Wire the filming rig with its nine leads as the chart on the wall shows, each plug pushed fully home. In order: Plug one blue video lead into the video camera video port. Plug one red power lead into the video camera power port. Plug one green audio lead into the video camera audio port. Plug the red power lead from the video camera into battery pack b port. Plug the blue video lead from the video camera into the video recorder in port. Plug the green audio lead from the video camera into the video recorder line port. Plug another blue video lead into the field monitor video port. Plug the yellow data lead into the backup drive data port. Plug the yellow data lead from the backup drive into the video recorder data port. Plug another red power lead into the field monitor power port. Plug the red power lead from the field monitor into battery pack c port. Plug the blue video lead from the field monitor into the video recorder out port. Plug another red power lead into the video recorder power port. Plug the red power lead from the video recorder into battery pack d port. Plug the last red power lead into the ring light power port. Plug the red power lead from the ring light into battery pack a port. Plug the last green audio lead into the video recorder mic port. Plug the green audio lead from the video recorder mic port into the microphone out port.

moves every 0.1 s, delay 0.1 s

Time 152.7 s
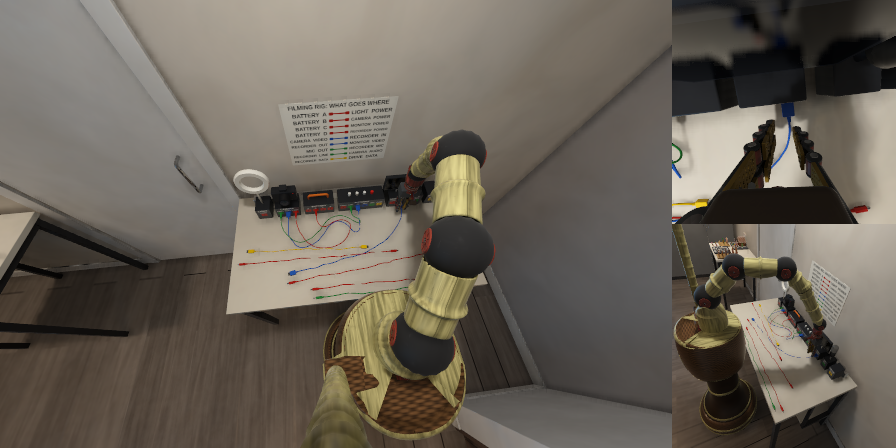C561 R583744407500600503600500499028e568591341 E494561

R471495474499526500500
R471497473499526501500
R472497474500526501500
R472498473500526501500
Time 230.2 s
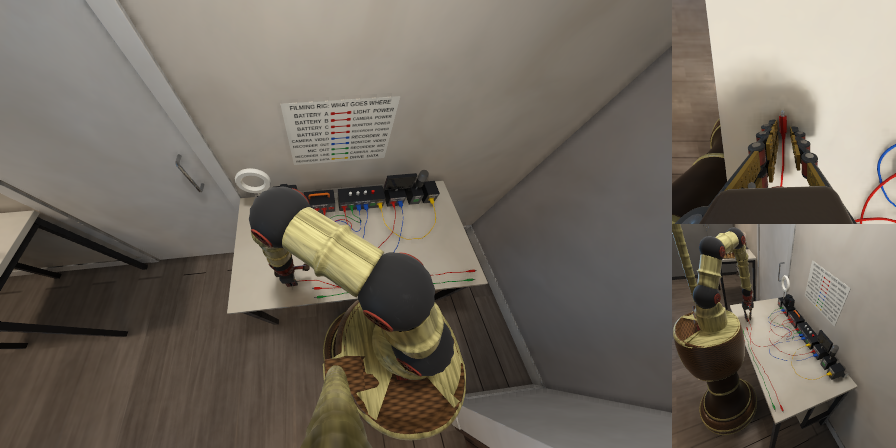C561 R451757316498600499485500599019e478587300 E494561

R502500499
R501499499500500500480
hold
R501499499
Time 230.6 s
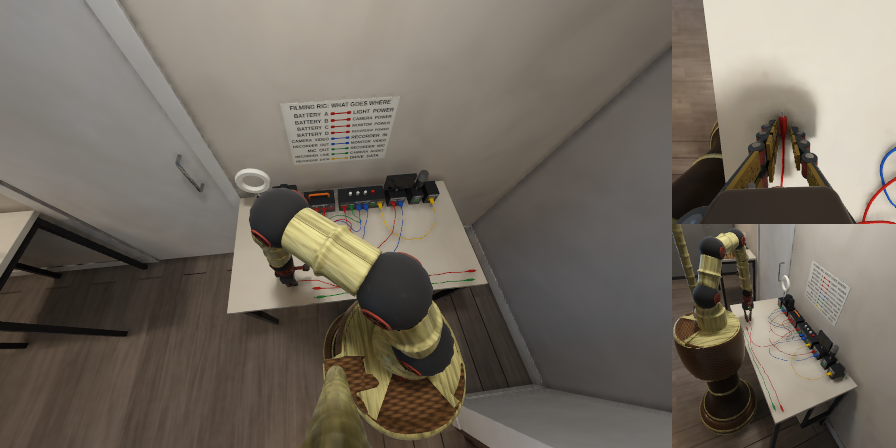C561 R451758317499600499485501599019e477588300 E494561

hold
hold
hold
hold
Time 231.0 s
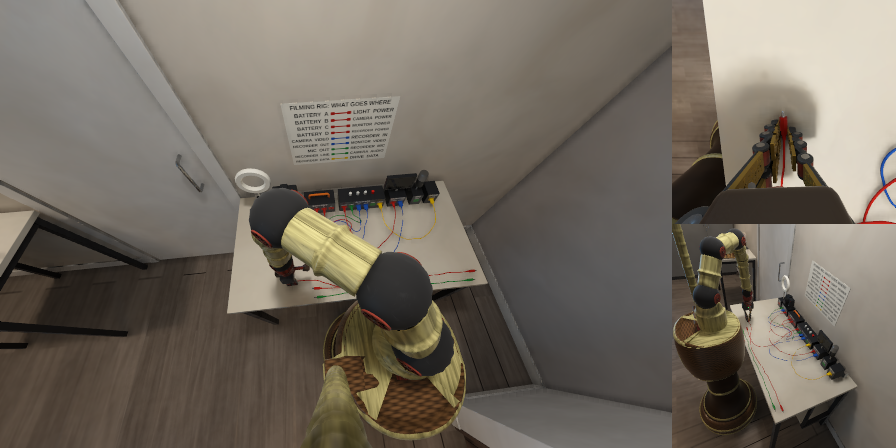C561 R451758316499600499485500599011e477588300 E494561

hold
hold
hold
R501492499
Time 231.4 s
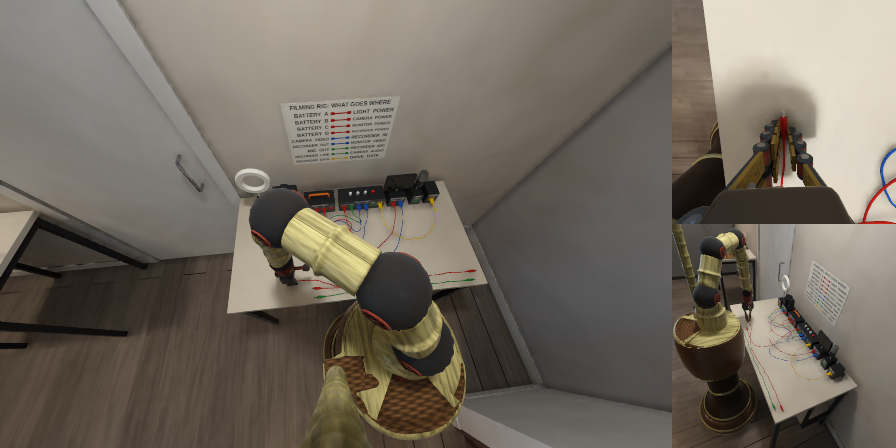C561 R451758316499600499485500599010e477588300 E494561

R502483500500501501500
R505471506501504501500
R510464514500509500500
R516468526500516500500
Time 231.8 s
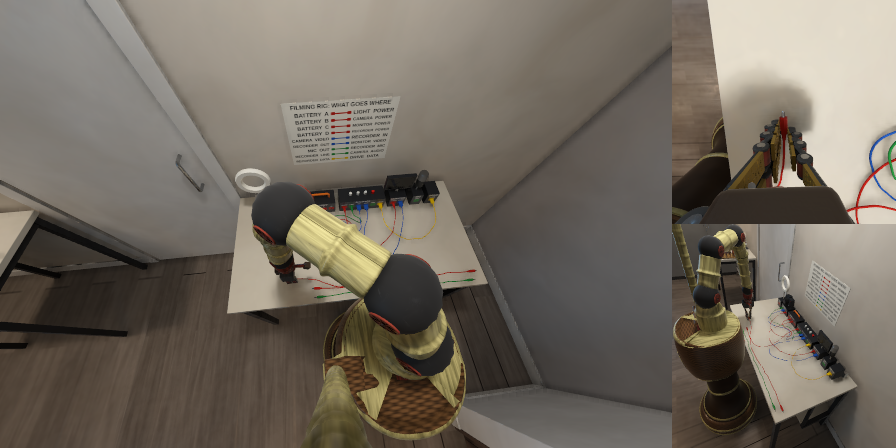C561 R453750318497600500489499599010e481583299 E494561

R521478536500522499500
R524487541500525499500
R524491543500526500500
R525494542500526500500
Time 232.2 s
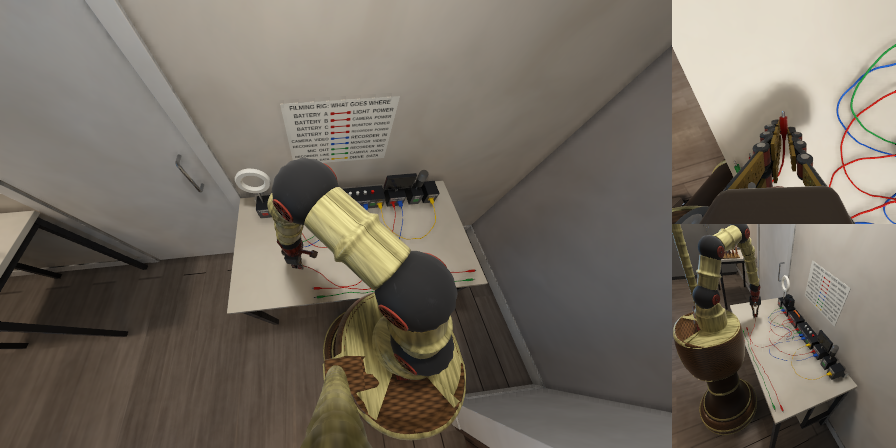C561 R461742333497600500521500598010e490575305 E494561

R526497541500526499500
R526499541501526499500
R525499541501526500500
R525498541501526500500
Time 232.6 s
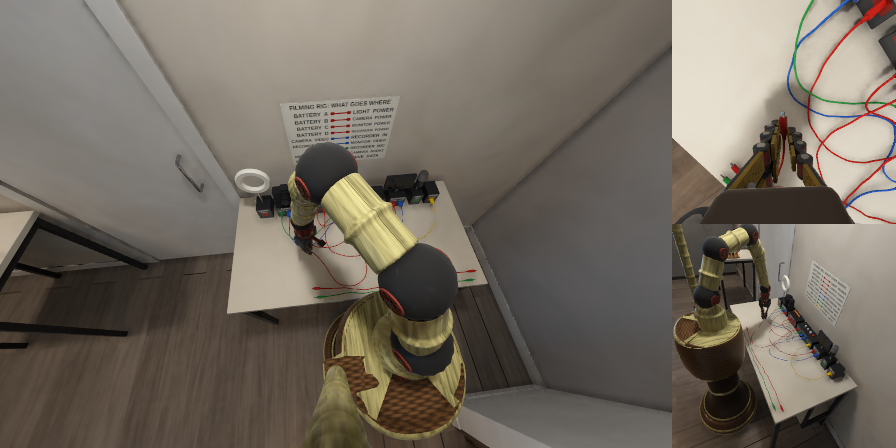C561 R471741351498600501555501583010e498576315 E494561

R525498541501526499500
R525498542501525499500
R524499542501525500500
R525500541501526500500
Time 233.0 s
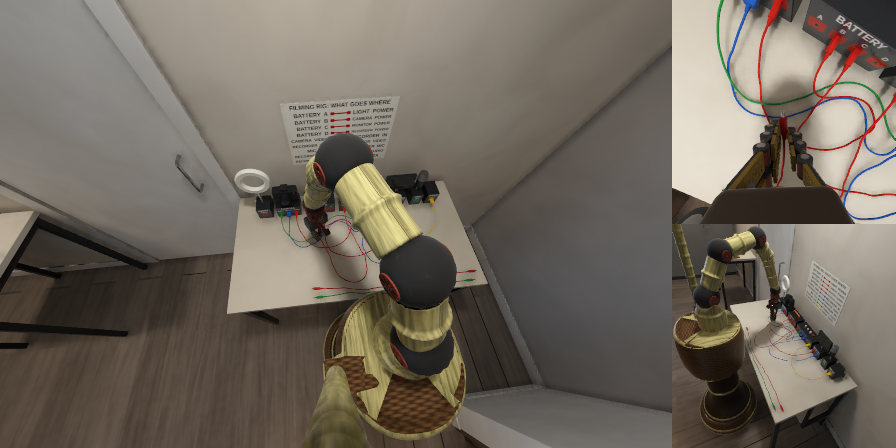C561 R481741368498600501582501557010e506578323 E494561

R525500541501526500500
R525501541501525499500
R523504540501523499500
R518510536501516500500
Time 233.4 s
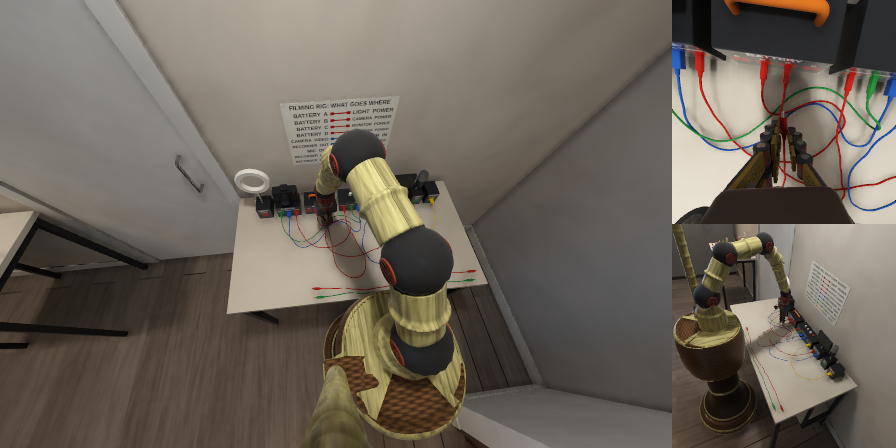C561 R491742386499600502597500523010e513583331 E494561

R513516530501509500500
R508516523
R504511516
R502505509501500500500
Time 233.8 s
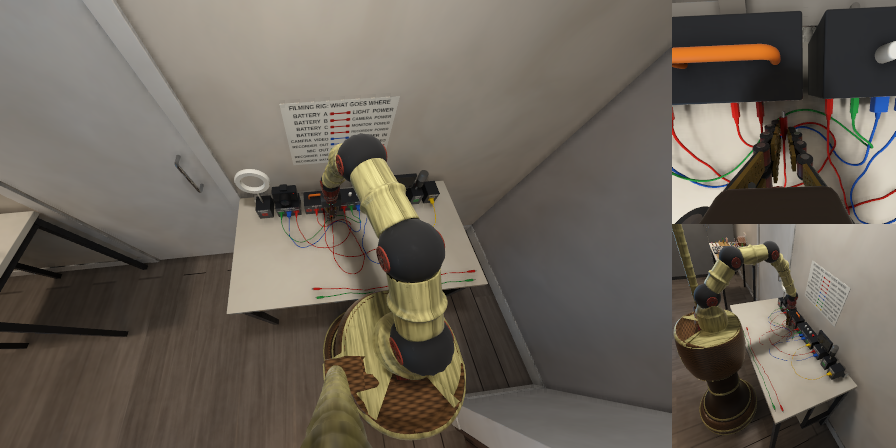C561 R495749397500600502599500511010e516592339 E494561

R501500505
hold
hold
hold
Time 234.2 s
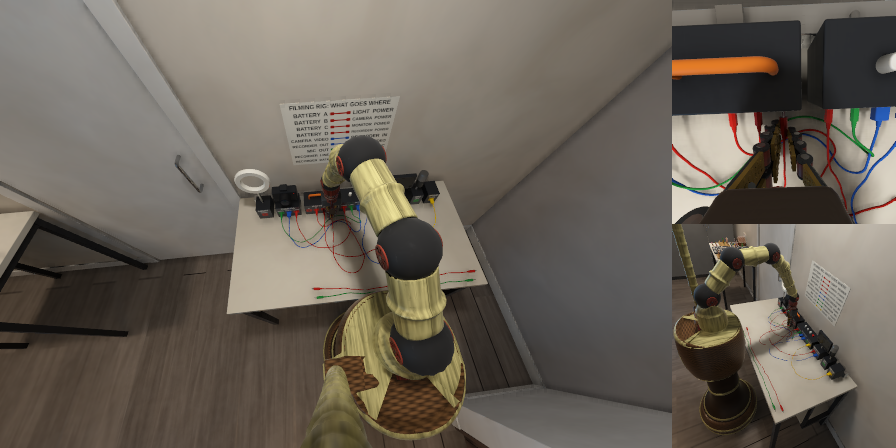C561 R496750400500600503599500511010e516594340 E494561

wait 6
R501498500
R501498501
R501498502500499500500
R501498504
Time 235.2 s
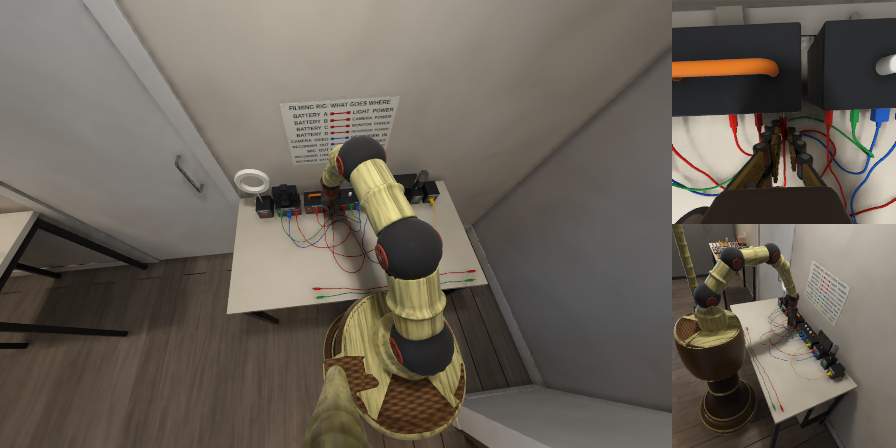C561 R495750400500600503599500511010e516595341 E494561

R501498506
R500497506
R500496506
R500496508
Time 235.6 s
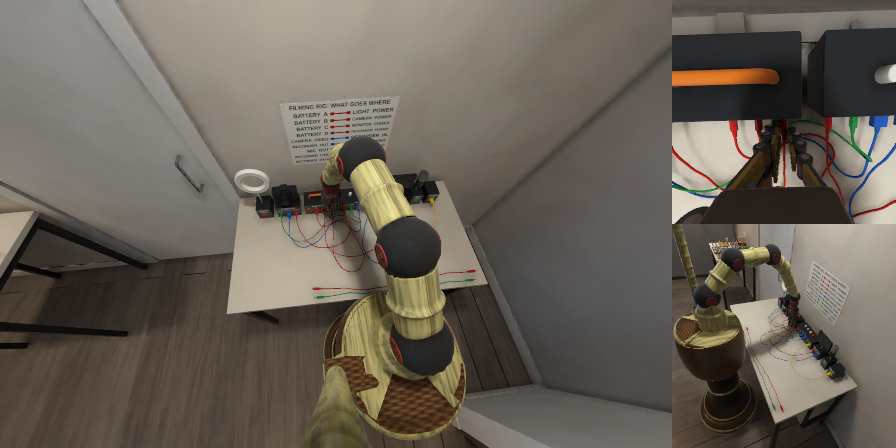C561 R495750403500600502599500512010e516596342 E494561

R499496508
R499496509502500500500
R499495509
R499495509
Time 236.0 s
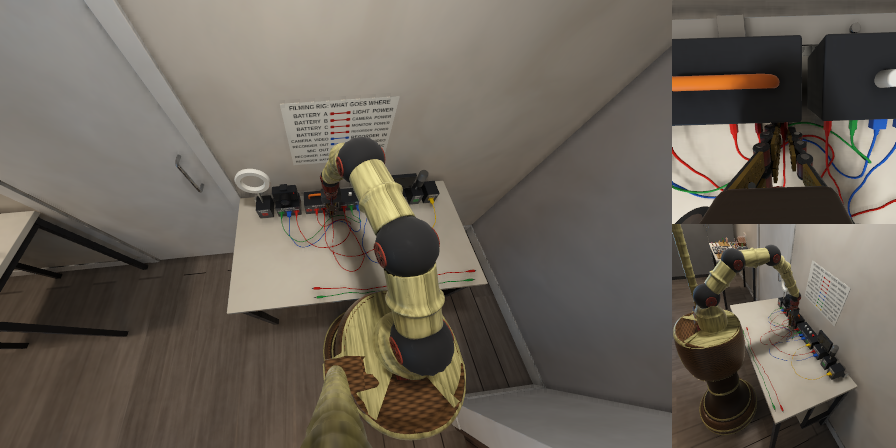C561 R495750404501600501599499512010e516597343 E494561

R499495510
hold
hold
R500497502502500501510
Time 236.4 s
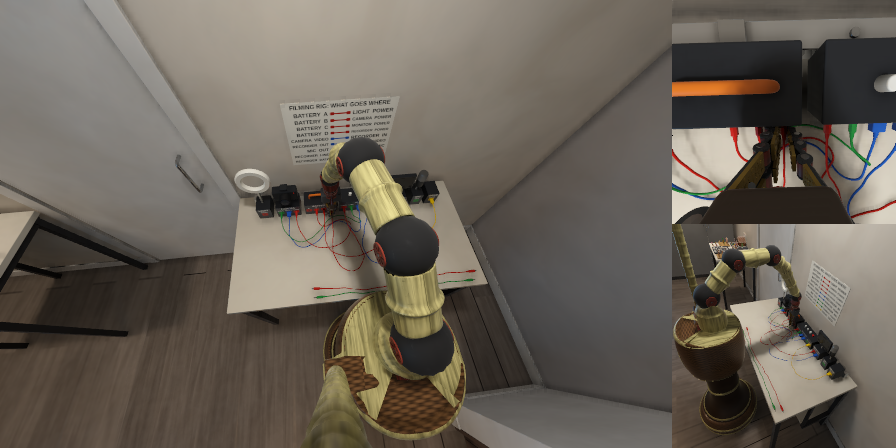C561 R495749405501600501599499512010e516597343 E494561

R501498499502500501509
R501498498
R501498497
hold
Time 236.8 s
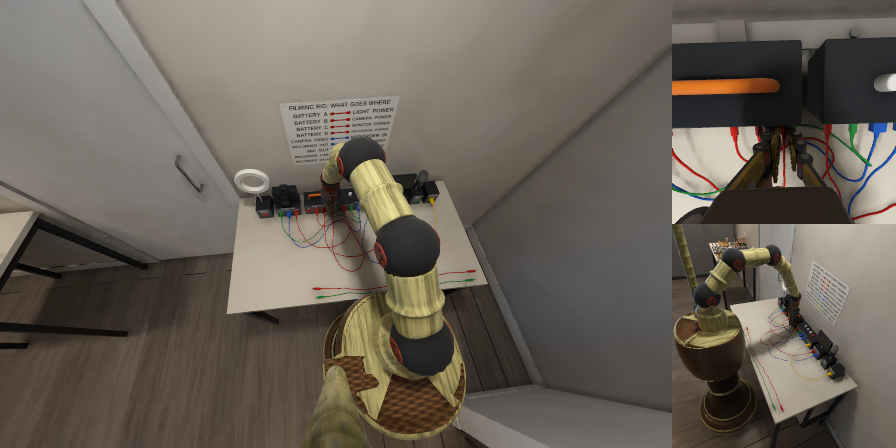C561 R495750404500600502599500512012e517597342 E494561

R501498497
hold
hold
hold
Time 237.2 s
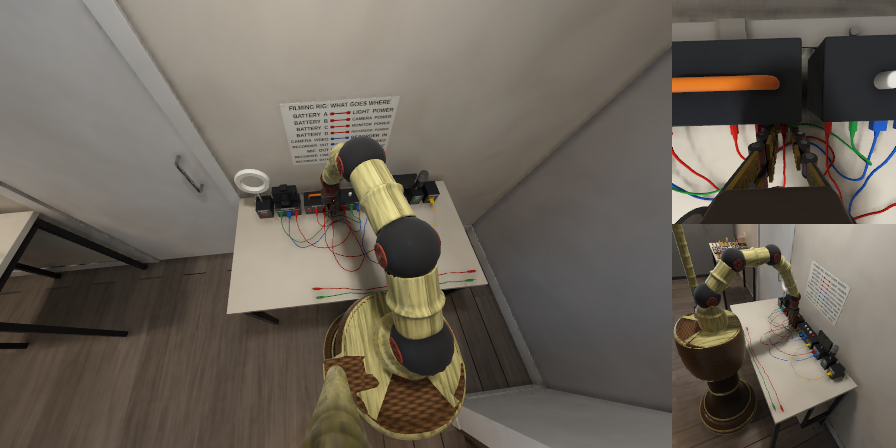C561 R495750403500600503599500512020e516596342 E494561

hold
R501492494
R501486487500498500500
R500481473501492500500
R498481459500484500500
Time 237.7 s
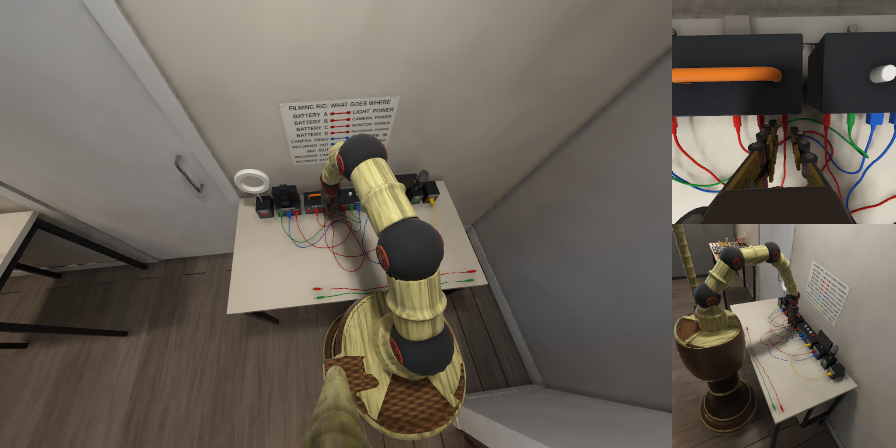C561 R495746400500600503599500515020e517593339 E494561

R495484450500478500500
R493490446499475500500
R493495444499473500500
R492497445499473500500
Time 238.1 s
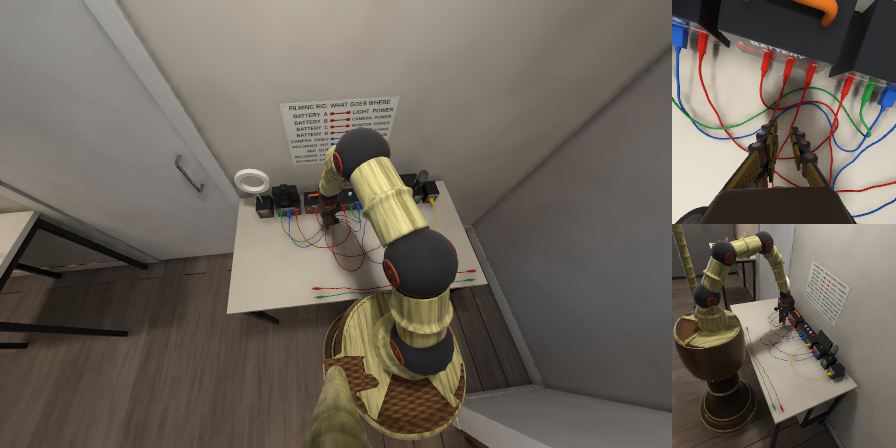C561 R493741380499600503589500545020e515581331 E494561

R493499444499473500500
R493499444499473500500
R493498444499473500500
R493498444499473500500
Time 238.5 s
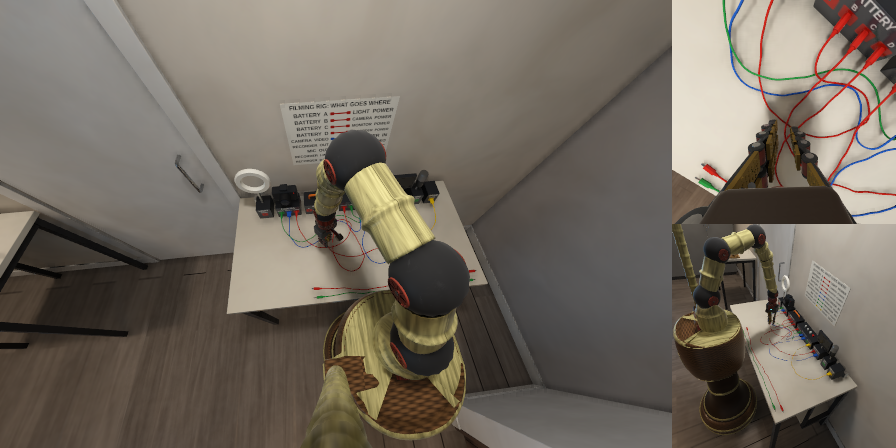C561 R489741356498600503564499577020e510575321 E494561

R493499444499473500500
R493499444499474500500
R493499445499474500500
R493500445499474500500
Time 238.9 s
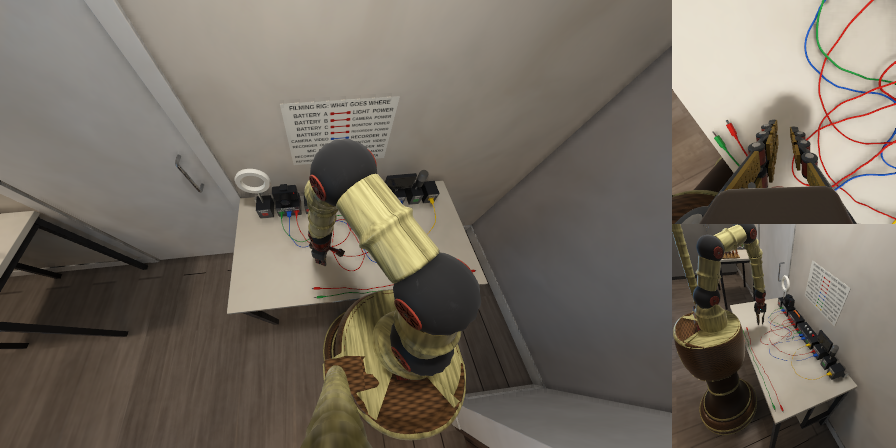C561 R486741333498600501530499595020e505571311 E494561

R493503448499477500500
R494508453499481500500
R496513464499489500500
R498516476
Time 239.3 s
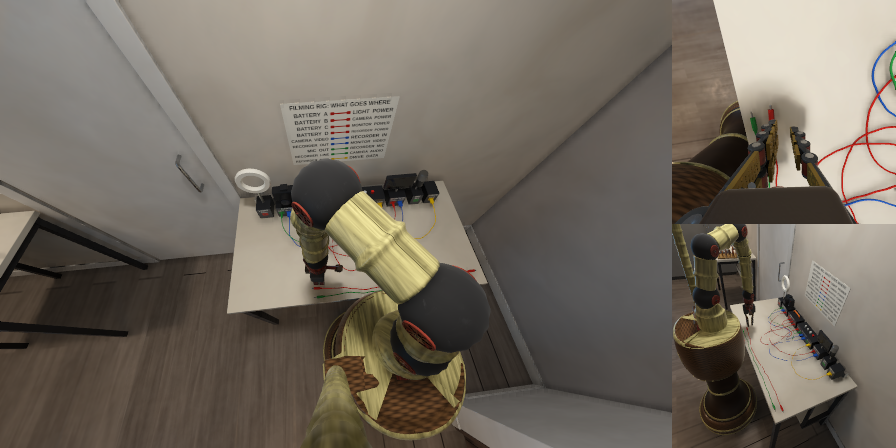C561 R483744313498600501499499600020e498571301 E494561

R499512488
R500506496
R500501500
hold
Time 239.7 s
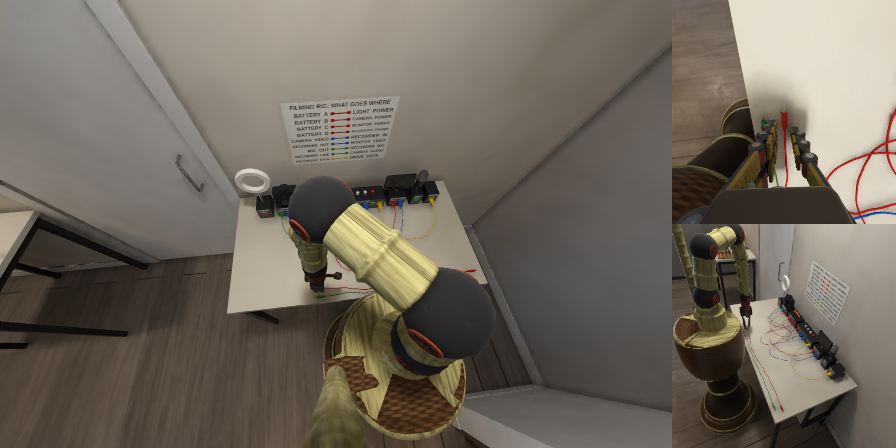C561 R483749308498600500498500600020e497576297 E494561

hold
hold
hold
hold
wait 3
